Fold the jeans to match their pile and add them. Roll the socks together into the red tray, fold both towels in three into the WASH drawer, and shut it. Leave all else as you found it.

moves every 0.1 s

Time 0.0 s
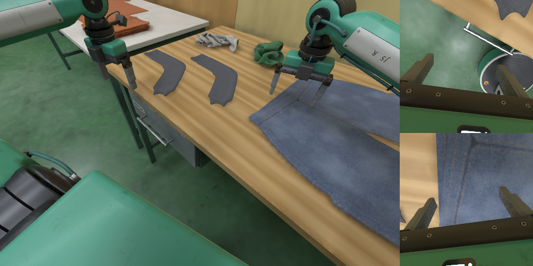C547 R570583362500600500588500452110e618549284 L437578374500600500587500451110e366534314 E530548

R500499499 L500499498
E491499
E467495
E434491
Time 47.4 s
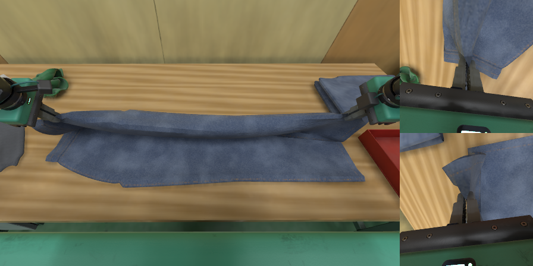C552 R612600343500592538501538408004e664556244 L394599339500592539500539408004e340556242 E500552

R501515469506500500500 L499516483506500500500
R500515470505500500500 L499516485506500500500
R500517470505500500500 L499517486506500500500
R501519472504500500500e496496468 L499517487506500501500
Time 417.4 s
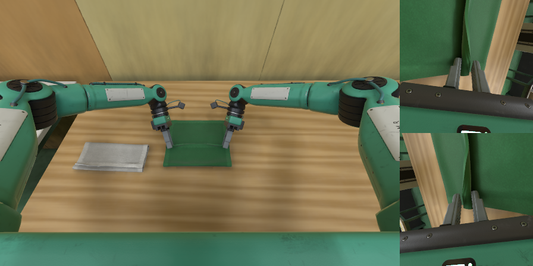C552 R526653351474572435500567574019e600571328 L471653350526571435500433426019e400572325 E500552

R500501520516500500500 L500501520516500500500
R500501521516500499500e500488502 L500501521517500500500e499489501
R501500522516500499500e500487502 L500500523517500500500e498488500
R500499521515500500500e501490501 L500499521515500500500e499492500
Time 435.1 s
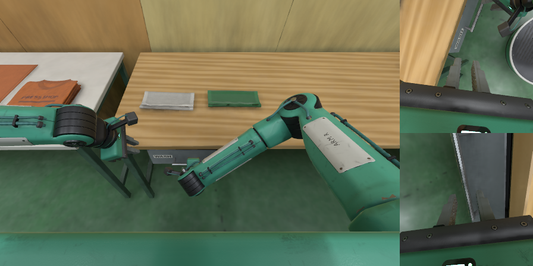C552 R494678341500577564500436577033e569587332 L450622328525591534522528407019e353544282 E500552

R499503501
hold
hold
R501502502
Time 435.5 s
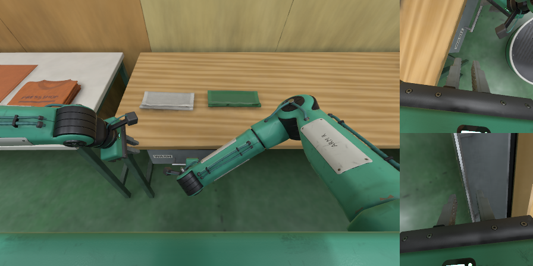C552 R494679342500577564499436577033e569587332 L450622328525591534522528407019e352544282 E500552

R501506505501500500500
R501510508
R501512510
R501513510
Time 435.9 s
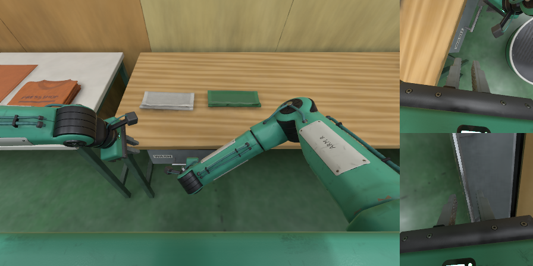C552 R494683345500576565499435576033e568590331 L450622328525591534522528407019e352544282 E500552

R501512509
R501509508e496503499
R501506506
hold
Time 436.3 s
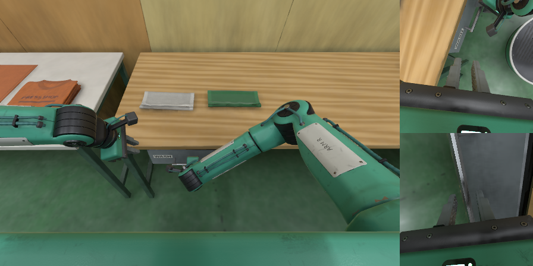C552 R494687348500576565500435576033e567591330 L450622328525591534522528407019e352544282 E500552

hold
hold
R501499500500500500467
hold
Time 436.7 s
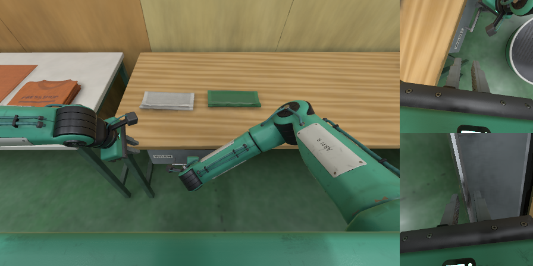C552 R494688349500577564499436577015e567591330 L450622328525591534522528407019e352544282 E500552

hold
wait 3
R500500494
R500500489e505510496
R500500481e509517493
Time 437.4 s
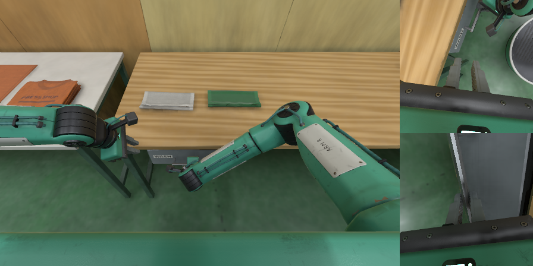C552 R494688348500576565499435576014e568592329 L450622328525591534522528407019e353544281 E500552

R500500473e506516493
R500500470
R500500470
R500500471
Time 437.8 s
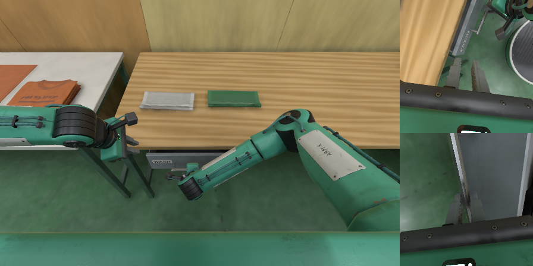C552 R494688342500575566499434575014e570597327 L450622328525591534522528407019e352544281 E500552

R500500471
R500500471
R500500471e495506497
R500500471e494505498
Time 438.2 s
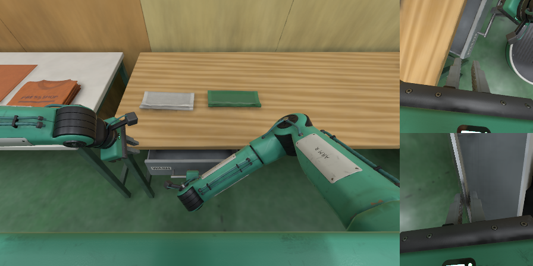C552 R494688333500575566499434575014e569600326 L450622328525591534522528407019e352544281 E500552

R499500471
R499500471
R499500471
R499500470
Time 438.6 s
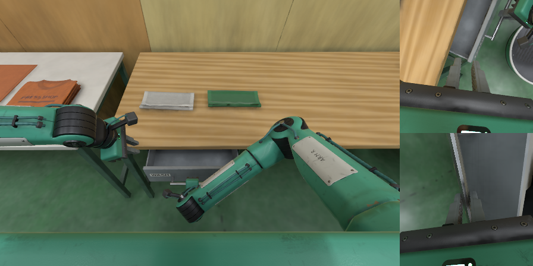C552 R494688324500575566499434575014e567602325 L450622328525591534522528407019e352544281 E500552

R499500471
R499500471
R499501471e493508496
R499501470
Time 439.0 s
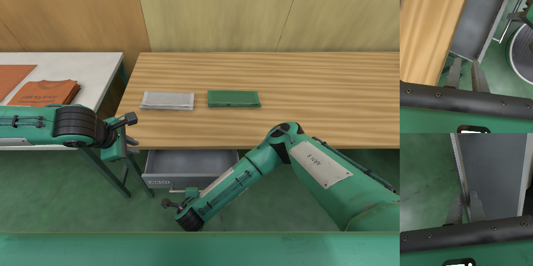C552 R494688316500575566499434575014e565606323 L450622328525591534522528407019e352544281 E500552

R499501471
R499501472
R499501474
R498501478
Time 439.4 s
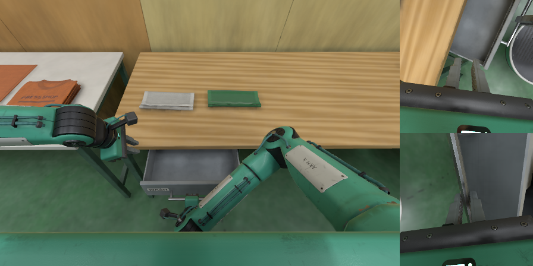C552 R494687308500575566499434575014e563609321 L450622328525591534522528407019e352544281 E500552

R498501482
R498501485
hold
hold
